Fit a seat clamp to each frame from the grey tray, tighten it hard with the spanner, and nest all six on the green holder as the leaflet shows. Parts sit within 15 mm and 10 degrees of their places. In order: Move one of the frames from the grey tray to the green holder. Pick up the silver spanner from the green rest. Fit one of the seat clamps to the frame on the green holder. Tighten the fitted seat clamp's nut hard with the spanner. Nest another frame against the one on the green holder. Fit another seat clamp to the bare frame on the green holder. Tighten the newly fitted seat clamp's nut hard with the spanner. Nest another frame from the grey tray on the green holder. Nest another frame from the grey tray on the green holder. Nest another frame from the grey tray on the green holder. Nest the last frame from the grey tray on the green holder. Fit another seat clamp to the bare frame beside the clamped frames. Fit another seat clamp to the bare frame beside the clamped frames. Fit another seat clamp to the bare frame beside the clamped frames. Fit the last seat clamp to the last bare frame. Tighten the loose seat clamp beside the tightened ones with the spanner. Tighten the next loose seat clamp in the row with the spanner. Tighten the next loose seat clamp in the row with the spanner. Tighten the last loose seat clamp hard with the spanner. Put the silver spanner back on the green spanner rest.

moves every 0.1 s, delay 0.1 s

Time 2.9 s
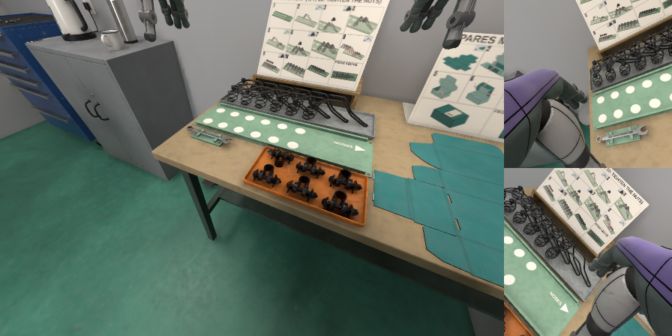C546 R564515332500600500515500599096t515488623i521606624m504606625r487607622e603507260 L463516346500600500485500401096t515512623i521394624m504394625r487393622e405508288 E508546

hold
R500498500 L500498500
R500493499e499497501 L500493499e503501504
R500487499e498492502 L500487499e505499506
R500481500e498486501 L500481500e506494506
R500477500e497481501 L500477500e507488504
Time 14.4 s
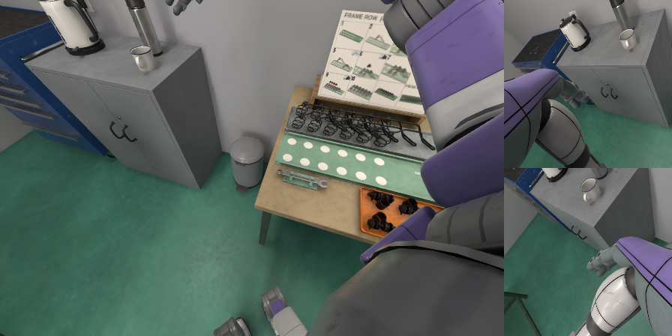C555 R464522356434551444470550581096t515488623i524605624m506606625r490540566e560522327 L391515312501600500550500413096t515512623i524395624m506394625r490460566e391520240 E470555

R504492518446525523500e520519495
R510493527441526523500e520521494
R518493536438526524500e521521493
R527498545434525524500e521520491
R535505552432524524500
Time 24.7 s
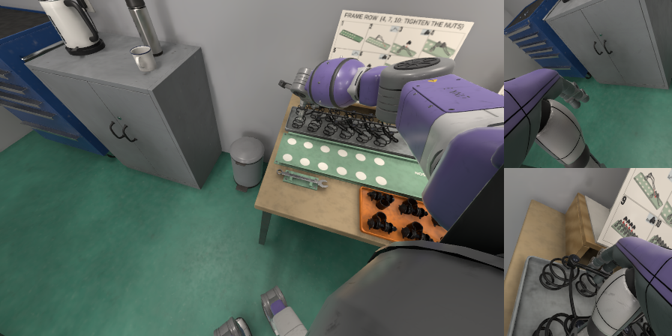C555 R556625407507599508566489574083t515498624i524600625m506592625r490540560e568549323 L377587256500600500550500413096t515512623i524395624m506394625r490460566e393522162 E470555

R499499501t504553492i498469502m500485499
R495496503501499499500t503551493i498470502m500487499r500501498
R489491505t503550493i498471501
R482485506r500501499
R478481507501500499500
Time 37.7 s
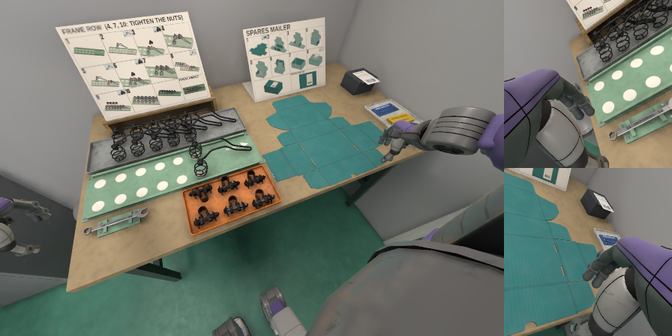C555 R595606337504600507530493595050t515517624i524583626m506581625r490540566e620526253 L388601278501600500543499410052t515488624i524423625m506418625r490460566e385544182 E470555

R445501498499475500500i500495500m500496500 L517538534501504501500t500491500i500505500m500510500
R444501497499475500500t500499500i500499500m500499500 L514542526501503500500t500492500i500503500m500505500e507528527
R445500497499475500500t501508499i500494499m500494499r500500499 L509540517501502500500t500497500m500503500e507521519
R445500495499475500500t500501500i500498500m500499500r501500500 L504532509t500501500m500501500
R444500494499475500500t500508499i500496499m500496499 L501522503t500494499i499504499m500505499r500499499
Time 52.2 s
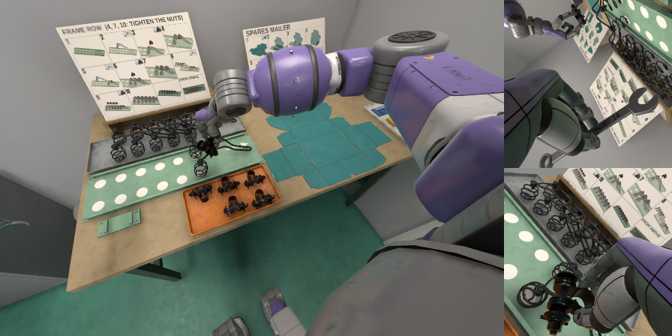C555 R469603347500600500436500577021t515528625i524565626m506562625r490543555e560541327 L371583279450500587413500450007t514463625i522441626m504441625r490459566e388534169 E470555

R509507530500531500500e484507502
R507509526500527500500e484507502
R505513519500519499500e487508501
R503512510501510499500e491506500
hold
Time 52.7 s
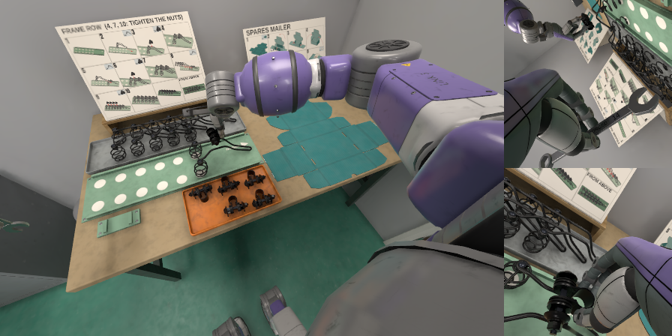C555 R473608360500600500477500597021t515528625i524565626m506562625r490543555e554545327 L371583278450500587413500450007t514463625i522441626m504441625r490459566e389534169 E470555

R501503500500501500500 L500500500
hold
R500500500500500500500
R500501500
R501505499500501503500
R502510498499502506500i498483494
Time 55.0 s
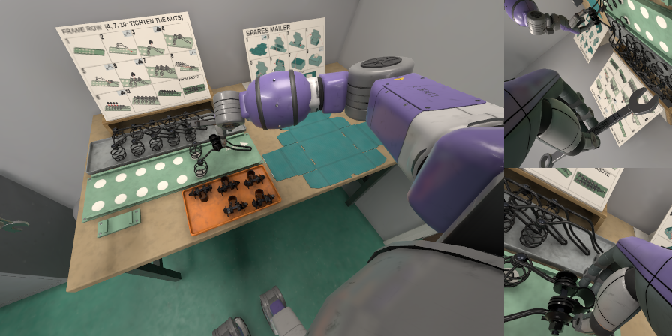C555 R473617360493600500482499598034t514522625i525571625m506570625r490542559e555550326 L371583279450500587413500450007t514463625i522441626m504441625r490459566e388534169 E470555

R500499500r500499505
R500495500r500500504
R500489500
R497482499499498499500
R494476498498495498500r500500501
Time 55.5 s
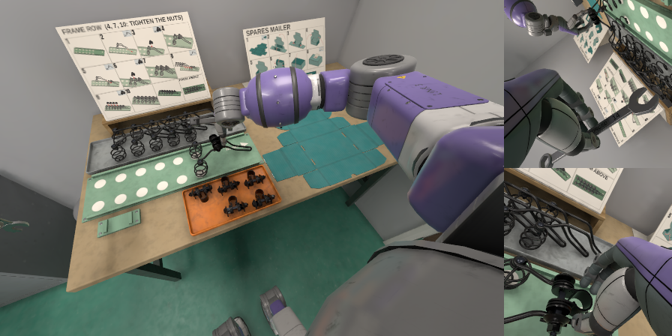C555 R473614360493600499482499598034t515522625i524572625m506571625r490540565e555549326 L371583279450500587413500450007t514463625i522441626m504441625r490459566e388534169 E470555

R488483497497490495500i500499500e490486505
R483492495495486493500
R484498495495488494500
R489498497497492496500
hold
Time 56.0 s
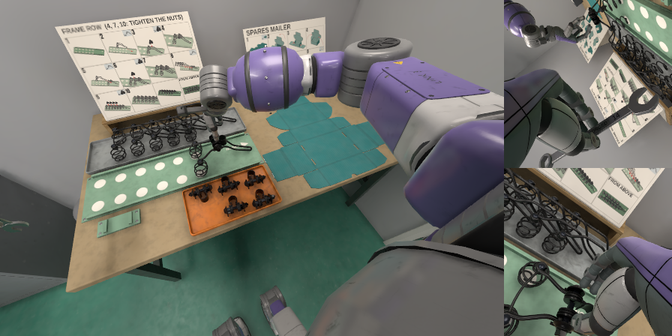C555 R467608358502600492465508593034t515522625i524571625m506571625r490540566e550544328 L371583278450500587413500450007t514463625i522441626m504441625r490459566e389534169 E470555

hold
hold
hold
R500505500t500503500i500498501m500498501
R500509500t500505499i499499500m500498500
R500511500t501517496i499493499m500493498r500500498
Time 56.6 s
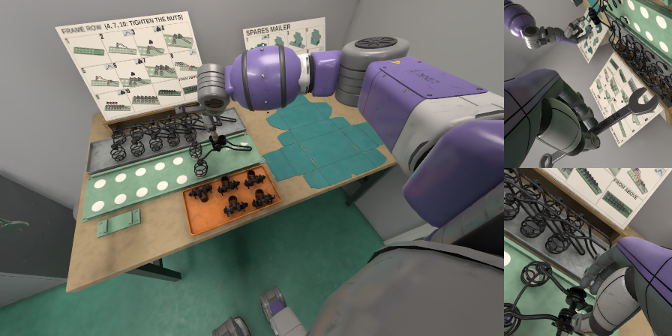C555 R467608358503600492463508593034t515522625i524571625m506571625r490540566e548544328 L371583278450500587413500450007t514463625i522441626m504441625r490459566e389534169 E470555

R500511501t500504499i499497499m500497499r500500499
R501513500t501511497i499493498m500494498r500500498
R501512500t499492502i501502501m500503501r500500501
R501514499t500492502i501504501m500504502
R501516500t500490503i501505502m500506503
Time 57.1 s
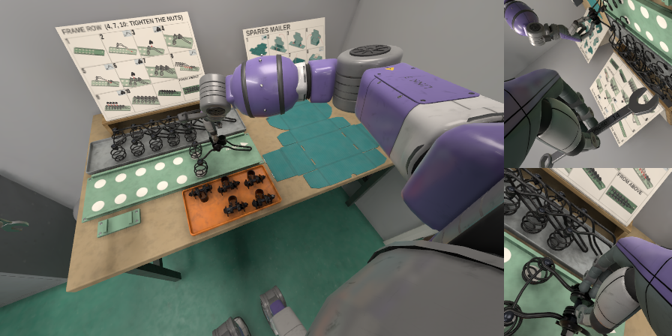C555 R466612358503600493463508593016t515533622i523564624m506564623r490540565e548547328 L371583279450500587413500450007t514463625i522441626m504441625r490459566e388534169 E470555

R501516499t500489503i501506502m500506503
Rt500488503i501507502m500507503
R501513498t500487503i501508502m501508503
R501508498t500486503i501509501m501509503
R501499498t500484503i501510502
R501491499i501510501e502492501
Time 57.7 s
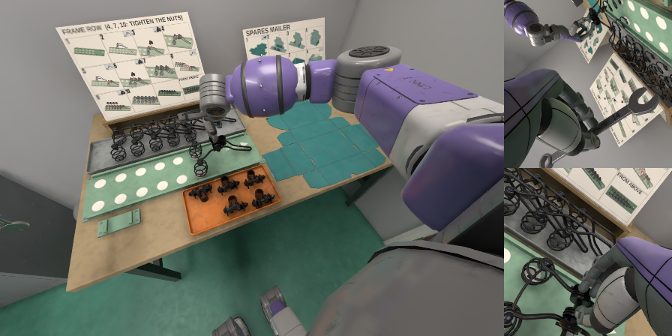C555 R466612359503600492463508593022t515529624i523565625m506567625r490540566e548547328 L371583279450500587413500450007t514463625i522441626m504441625r490459566e388534169 E470555

R500487500t499493501i501509501m501506502
R500487500t500504499i501502500m500499500
Rt500508499i500496500m500496499
Ri499494499m499495498
R500500500
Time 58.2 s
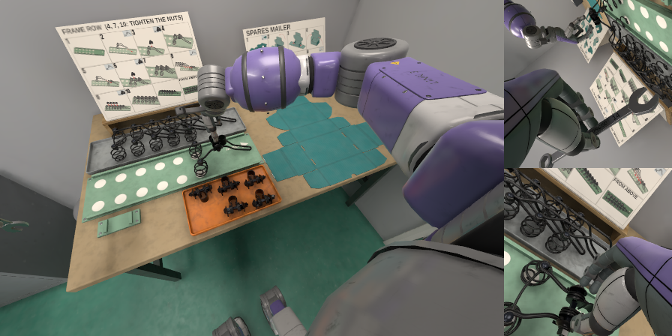C555 R467608358503600492463508593036t515522625i525573626m507572626r490540566e548544328 L371583279450500587413500450007t514463625i522441626m504441625r490459566e388534169 E470555

hold
R500499500i500499500 L501500500
R501495501 L505501503
R505490503500499500500 L511501508
R515486510500498500500 L522501516501501499500
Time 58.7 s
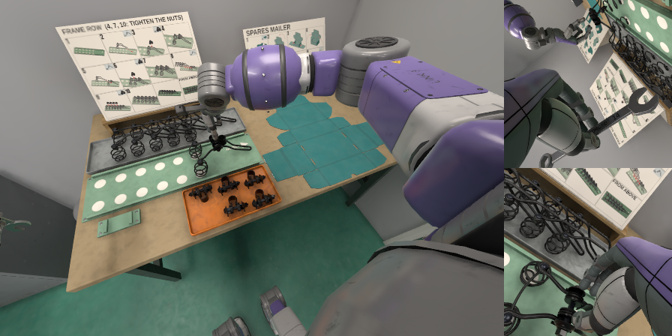C555 R467607358503600492463508593028t515525625i524568625m506569625r490540566e549544328 L372583279450500587413500450007t514463625i522441626m504441625r490459566e388535169 E470555

R526486517501498501500 L532501523502502498500
R536488524502497501500 L540502528503501497500
R542492528502496501500e537491493 L544503531503501497500
R544495529502496501500e536491491 L546503532503502497500
R545496529502496501500 L546503532503502497500e501535522
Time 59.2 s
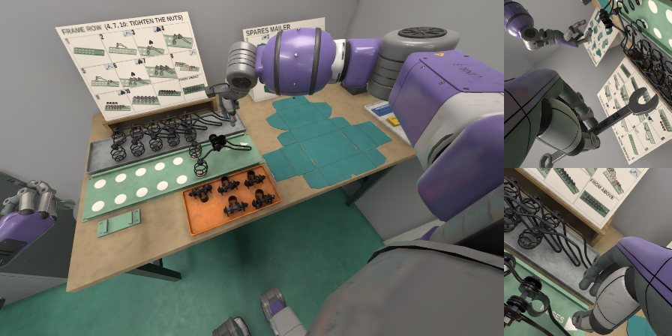C555 R483601369502600495458505591028t515525625i524568625m506569625r490540566e562540326 L391584293452498588413506452007t514463625i522441626m504441626r490459566e388545174 E470555

R544498528502496501500 L546503532503502497500
R543499528502496501500 L546502532502502497500
R539500526502496501500 L545502531502501497500
R535500523502497501500 L546502531503501497500
R525500516501498501500 L545502531503502498500e516537533
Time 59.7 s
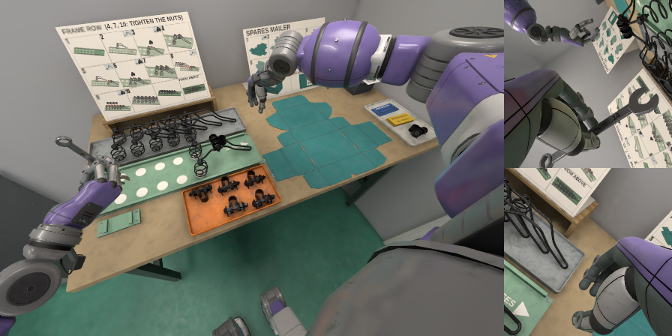C555 R505600383501600499451502587028t515525625i524568625m506569625r490540566e577538321 L415585310454497589412513455007t514463625i522441626m504441626r490459566e391566186 E470555

R515500510 L544503531503502498500e517532536
R507500504 L544503532503502497500e519529539
L544503532502501497500e522527539
R500500500 L544502531502501498500e524523539
L544504530502502498500e527521538
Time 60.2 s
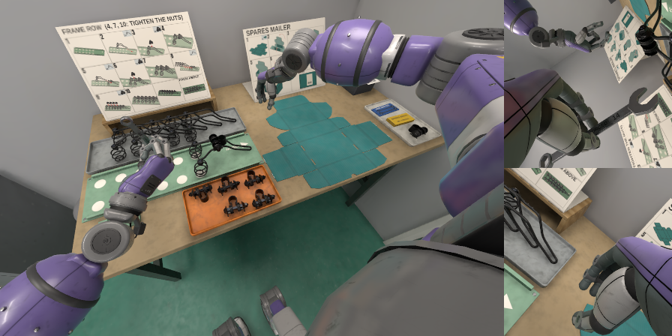C555 R511600387500600499450501587028t515525625i524568625m506569625r490540566e580538319 L438587326456494590412520458007t514463625i522441626m504441626r490459566e401583205 E470555

L543507529502502497500e529520536
L540510528502501497500e531518533
L537513525502501498500e531515528
L532516520502501499500e528511523
L522517513e520507514
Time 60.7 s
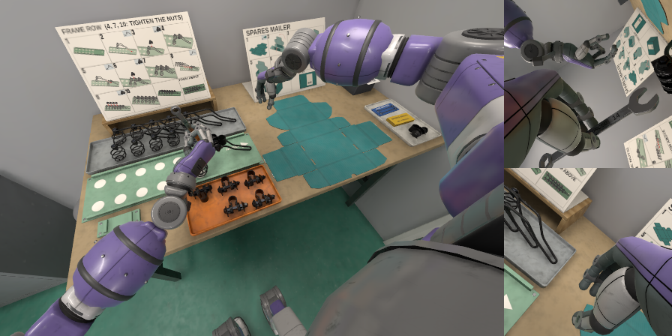C555 R510600387500600499450501587028t515525625i524568625m506569625r490540566e580538319 L458590340457492590412525460007t514463625i522441626m504441626r490459566e417593224 E470555

L512513507
L505507502
hold
hold
L502506502499501499500
L505511503
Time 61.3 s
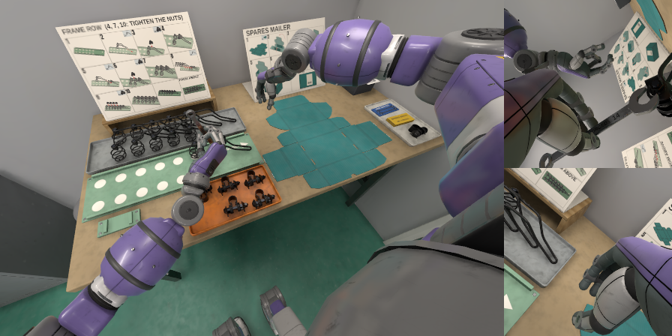C555 R510600387500600499450501587028t515525625i524568625m506569625r490540566e580538319 L464596344458492590411525461007t514463625i522441626m504441626r490459566e423595228 E470555

L506511503500501500500
L505507503499500502500
L508503504496500509500
L512499506492500517500e504500506
L516497507490500523500e494488519
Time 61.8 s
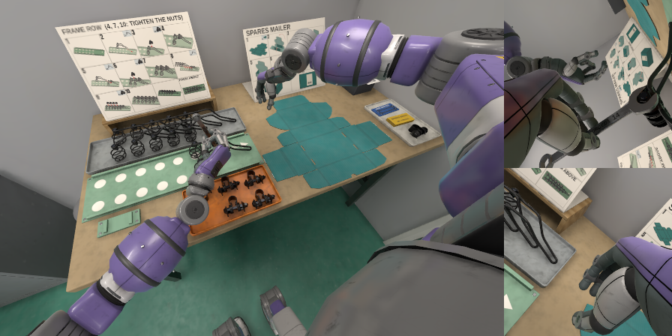C555 R510600387500600499450501587028t515525625i524568625m506569625r490540566e580538319 L467600345459493591410520461007t514463625i522441626m504441626r490459566e425596229 E470555

L519498508489501526500e484475533
L519500509487501528500e484465543
L522506510484500534500e492457552
L525510511482500539500e506454557
L523515510481500540500e518458553
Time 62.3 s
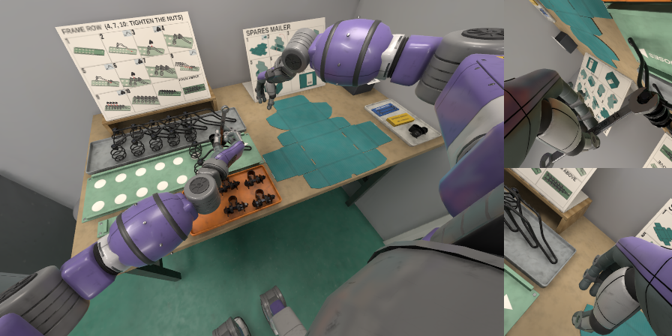C555 R510600387500600499450501587028t515525625i524568625m506569625r490540566e580538319 L477600350463493593413468463007t514463625i522441626m504441626r490459566e421583247 E470555

L518516508483500534500e524468541
L511509505490500520500e518481523
L505500502496500506500
L503492501499500498500
L505488501501500496500
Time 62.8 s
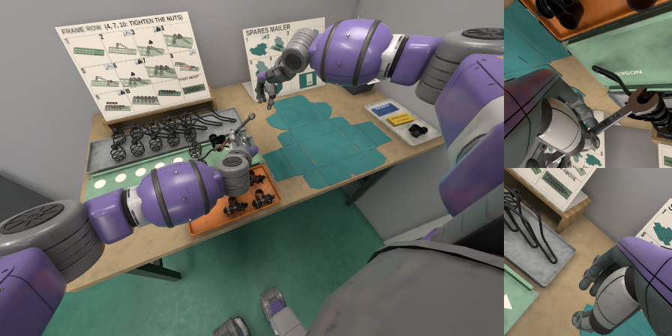C555 R510600387500600499450501587028t515525625i524568625m506569625r490540566e580538319 L485605353466496594440424475007t514463625i522441626m504441626r490459566e429569264 E470555

L500485499504500489500
L491482495509500480500
L477482490515499468500
L467482486519499458500
L466489485519500459500
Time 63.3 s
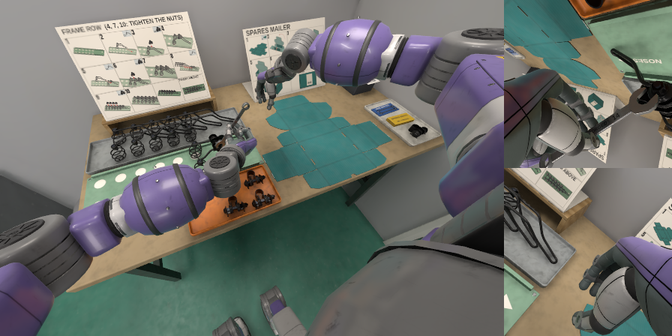C555 R510600387500600499450501587028t515525625i524568625m506569625r490540566e580538319 L482597352464495593421448467007t514463625i522441626m504441626r490459566e422575257 E470555

L471496486517501467500e504545442
L476500488515500471500
L478503489513500475500
L481509491510499480500e529528465
L490512495506500487500e514512485
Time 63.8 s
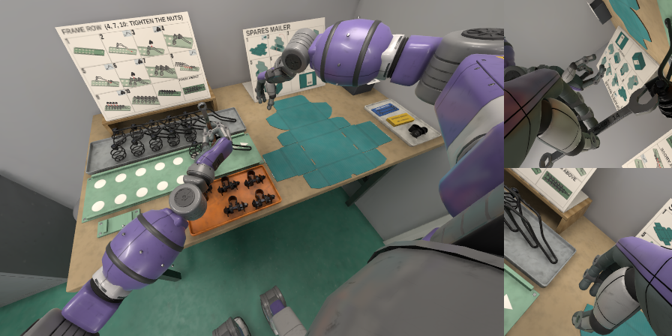C555 R510600387500600499450501587028t515525625i524568625m506569625r490540566e580538319 L468594345460493591409513461007t514463625i522441626m504441626r490459566e426597228 E470555

L500511500
L504511502
L505508502
L506505503498499505500e505500504
L508501505495499512500e508502503
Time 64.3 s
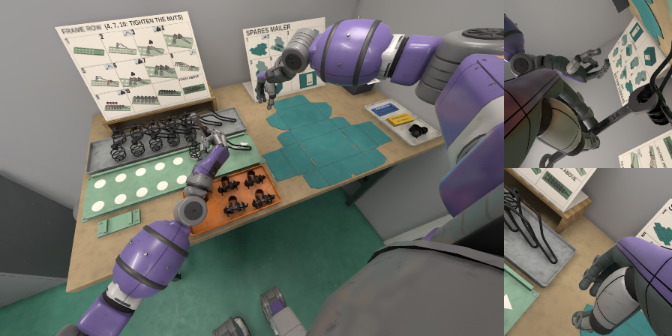C555 R510600387500600499450501587028t515525625i524568625m506569625r490540566e580538319 L466599345459493591411525462007t514463625i522441626m504441626r490459566e430600225 E470555

L512497506493500517500e498496510
L516497506491501520500e480482524
L516499507489500523500e471469537
L516502508488500525500e476464542
L520506509486500530500e486460549
